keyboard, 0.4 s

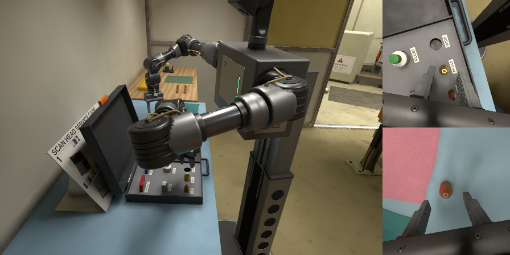R -211 605 1331, 0 100 0, -87 0 -49, 58. L 3 577 765, 17 94 29, 86 0 -51, 38. Base. Camera 697, 2 47 88, 100 -3 0

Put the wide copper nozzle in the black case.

R> f39 w1
